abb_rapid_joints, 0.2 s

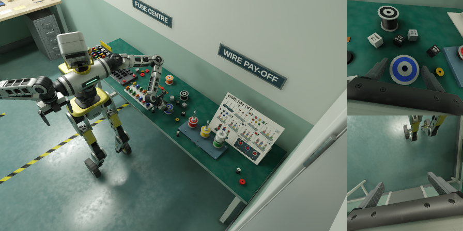R joints -4 128 40 111 -42 102 -138, 296 -274 437, 0 0 -100, 0 100 0, 110. L joints 57 68 -91 118 -153 97 130, 371 420 46, 24 67 -71, 94 -35 0, 84. Torso joints 426. Base. Camera 1166 -408 1315, -43 48 -77, 71 71 4
T_ROB_R: MoveAbsJ [-4.3,127.8,40.3,110.8,-41.5,101.9,-138.2], vmax, fine, tool0;
T_ROB_R: g_MoveTo 110.0;
T_ROB_L: MoveAbsJ [56.5,68.1,-91.3,118.5,-153.2,97.2,130.4], vmax, fine, tool0;
T_ROB_L: g_MoveTo 83.7;
Set_torso [426.4];
Set_base [0.0,0.0,0.0];

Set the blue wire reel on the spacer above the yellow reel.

T_ROB_L: g_MoveTo 75.7;
Set_base [0.1,0.0,0.0];
